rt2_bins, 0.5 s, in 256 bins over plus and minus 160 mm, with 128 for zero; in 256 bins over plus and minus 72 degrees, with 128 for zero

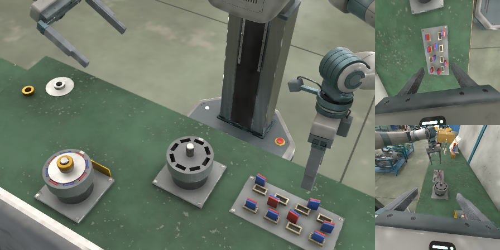R 627 -99 319, -4 86 -51, 100 1 -5, 128. L 575 448 158, 22 8 -97, -97 -10 -23, 88. Camera 1182 504 936, -55 -36 -75, -55 84 0

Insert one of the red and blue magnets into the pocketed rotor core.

0 128 128 128 128 128 128 0 145 177 76 121 146 136 203
